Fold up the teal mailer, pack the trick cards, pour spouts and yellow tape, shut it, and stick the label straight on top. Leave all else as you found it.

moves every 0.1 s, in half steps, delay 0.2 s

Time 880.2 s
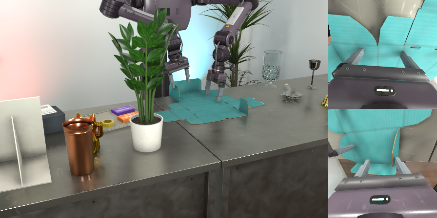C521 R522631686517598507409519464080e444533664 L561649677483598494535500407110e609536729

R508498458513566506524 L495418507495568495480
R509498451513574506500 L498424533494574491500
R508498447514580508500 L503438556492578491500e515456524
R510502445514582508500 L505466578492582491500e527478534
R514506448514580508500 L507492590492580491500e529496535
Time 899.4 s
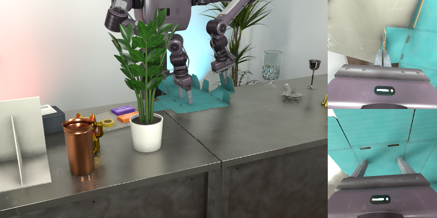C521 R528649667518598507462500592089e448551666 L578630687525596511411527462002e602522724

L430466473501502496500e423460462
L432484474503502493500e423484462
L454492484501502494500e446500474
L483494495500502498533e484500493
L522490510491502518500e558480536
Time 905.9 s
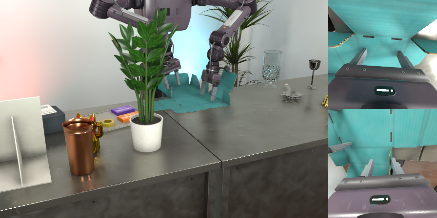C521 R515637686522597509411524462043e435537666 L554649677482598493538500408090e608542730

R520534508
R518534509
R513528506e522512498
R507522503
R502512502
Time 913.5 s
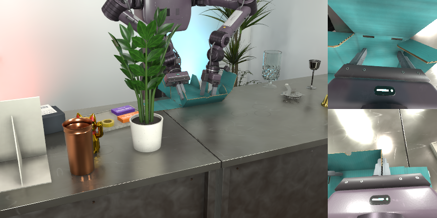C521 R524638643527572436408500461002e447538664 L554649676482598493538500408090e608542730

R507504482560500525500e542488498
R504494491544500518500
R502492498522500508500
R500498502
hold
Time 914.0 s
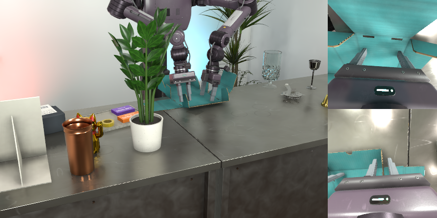C521 R526639639510596476408500461034e454535664 L554649676482598493538500408090e608542730

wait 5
R500500500
hold
hold
R492458502506500501500
R477420507513500502540
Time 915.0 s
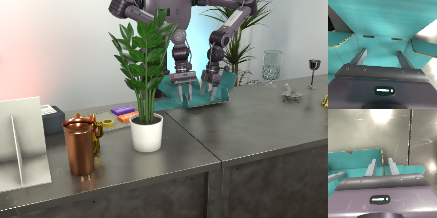C521 R526639639510597476408500461034e454536664 L554649676482598493538500408090e608542730

R429436524515500503540
R380472542519500504540
R355496549521500504540
R360514547521500504540e392496531
R406550532519500504538
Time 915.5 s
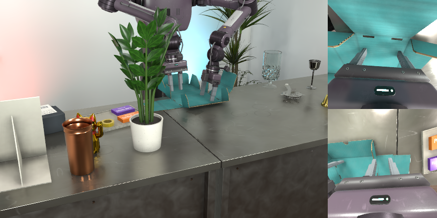C521 R507627645508599489408503461045e431529667 L554649676482598492538500408090e608542730

R460580516515500503500
R489588506509500502500
R498578502
R500554502500500502500
R500532502
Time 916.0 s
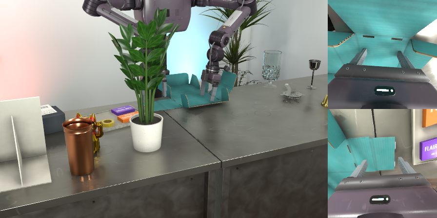C521 R490644650506600502408506462090e427536668 L554649676482598493539500408090e609543730

R500514500
R498508502
hold
hold
R507506507
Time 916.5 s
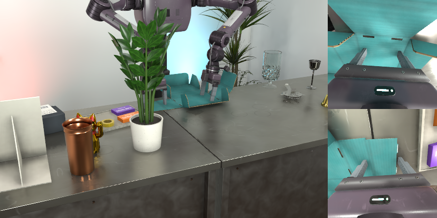C521 R490650650504600501408504462090e429538668 L554649676482598492539500408090e609543730

R516506509
R516502511
R512498510503500493500
R509490506506500489500
R509476506508500480500
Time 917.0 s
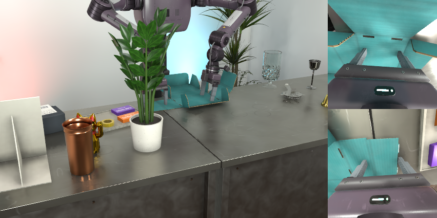C521 R491650651503600501408503462091e430539667 L554649676482598493538500408090e609543730

R514454508509500474500
R520440510511500471500
R536438516508500480500
R540448519
R509484506
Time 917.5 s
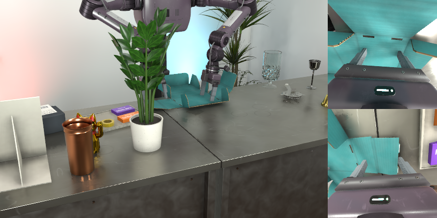C521 R493640651520598508410522463092e419535671 L554649676483598493538500408090e609543730

R472528491
R460558485
R476566490e507522497
R502542502
R522508510
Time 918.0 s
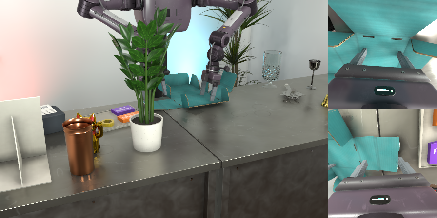C521 R490644650522597509410524463090e418538672 L554649676482598493538500408090e609543730

R529478513
R520452510500500498480
R523442512
R525448512502498498460
R527462511502498500460
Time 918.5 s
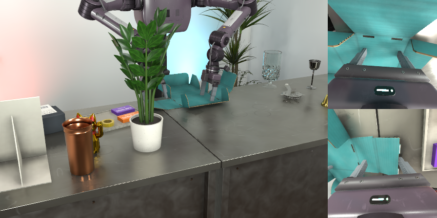C521 R493641652522597509410524463091e418536672 L554649676482598493538500408090e609543730

R524480510500500498460
R505514503500500498460
R485540495500500500460
R485532495502500500460
R496510499500500498461
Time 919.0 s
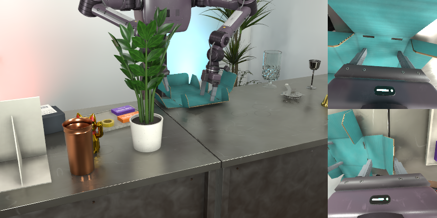C521 R496637653522597509410524462046e419536671 L554649676482598493538500408090e609543730

hold
hold
hold
R498498500497500507500
R507494505488500533500
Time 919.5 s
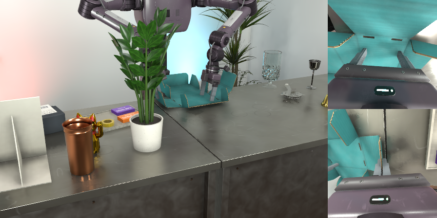C521 R495640653524597509411526463002e419537672 L554649676482598492539500408090e609543730

R516486509477500561500e641474450
R524480510476500566500e671472459
R527474511480498553500e664472483
R533454514489500529500e614452500
R540434519e563428510
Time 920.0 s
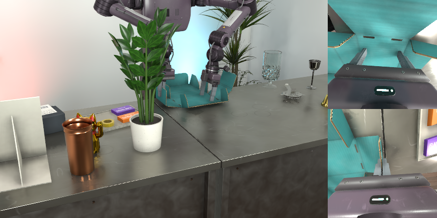C521 R498637654483598493409482463002e451531664 L553649676482598492539500408090e608543729

R554434524e548432515
R562446527e559446519
R571466529498500502500e578464524
R569482529497500507500e584486524
R547490519497500507500e565494522
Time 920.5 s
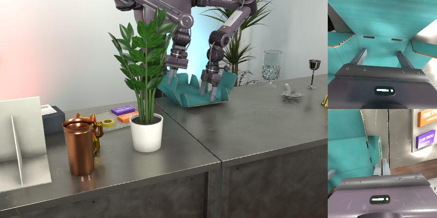C521 R512623660476597490411474463002e470515669 L553649676482598492539500408090e609543730

R520496508500500502533e529492513
R480492490507500484500e445476490
R445480478516500464540e357468475
R428460473518500456540
R428442473516500458540
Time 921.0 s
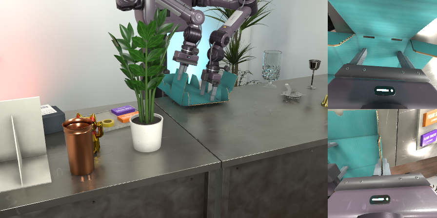C521 R517620661480598491410478463016e464510669 L554649677481598492539500408090e609543730

R452452483511500473527
R483480495506500489500
R502496500
hold
hold
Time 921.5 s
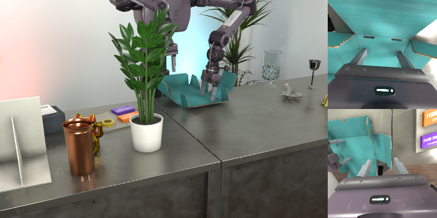C521 R504611657506600502408506462065e436508671 L554649677483598493539500408090e609543730

hold
hold
R498500500
hold
hold
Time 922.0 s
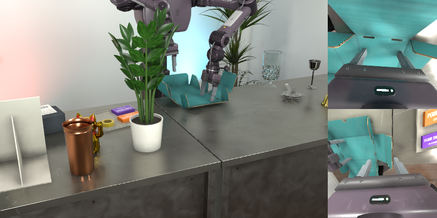C521 R504611656505600502408506462065e436508671 L554649677482598493539500408090e609543730

R497510535
R494518574498500502488
R491524602e506504497
R488528614498500502475
R487532625498500502500
R488536629498500502500
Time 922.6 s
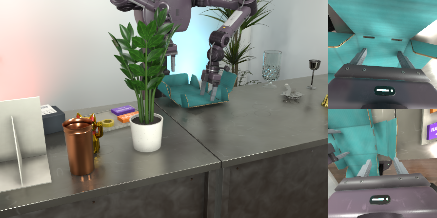C521 R502615674504600501408504462065e436509670 L554649677482598493539500408090e609543730

R490546618498500502500e568526483
R493558599498500502500
R495570558498500502500
R498580521498500502500
R498580502e510580490
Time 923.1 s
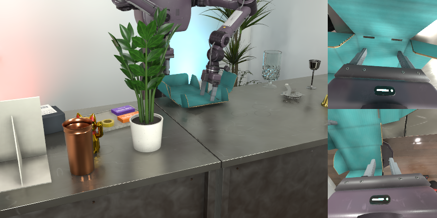C521 R500628704502600499408501462040e453519665 L554649677482598493539500408090e609543730

R498574500e497578493
R498554498e493554495
R498532500e494532499
R498514500e492518502
hold
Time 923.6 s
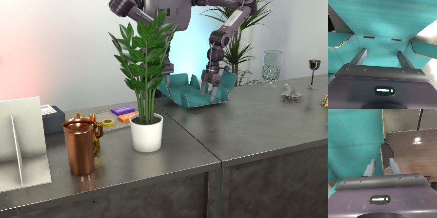C521 R499647705501600498408500462040e455536664 L554649677482598493539500408090e609543730

R500500500
hold
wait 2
R502500502
hold
hold
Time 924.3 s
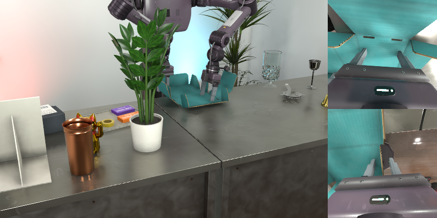C521 R499648705501600498408500462040e454537664 L554649677482598493539500408090e609543730

hold
R502500502500500500478
R502500502500502500460
hold
hold
hold
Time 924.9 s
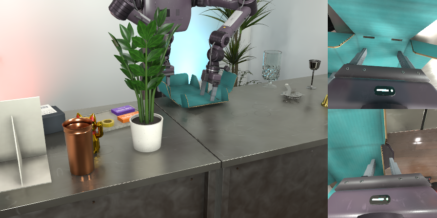C521 R500648705501600498407500463040e455537664 L554649677482598493539500408090e609543730

hold
hold
hold
hold
R502494500504500501500
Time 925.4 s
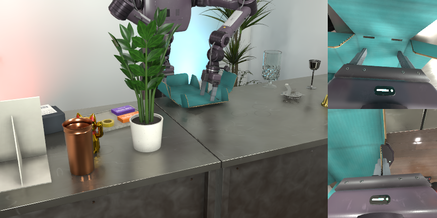C521 R500648705501600498407500462002e455537664 L554649677482598493539500408090e609543730

R504476497520500508500
R504454491538500515500
R508436480553500520500e473472499
R512426467559502523500e496478501
R518426458555502520500
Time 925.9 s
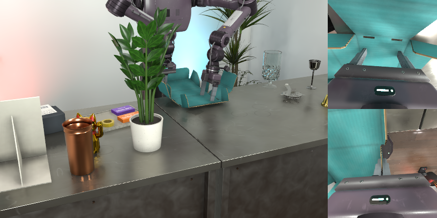C521 R500640703488596526408499461002e451532664 L554649676482598492539500408090e609543730

R520440457540504515500
R511476484493504497500e488494500
R497510515447502480500
R491530526429502471500
R492538524427500469500
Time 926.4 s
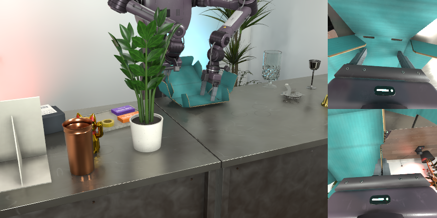C521 R502630699484591538408499462002e450530664 L554649676482598492540500408090e609543730

R495538515432500473500
R501528504436502476500
R507514493443502478500
R512498479453502481500
R517484464462502483500e564496506
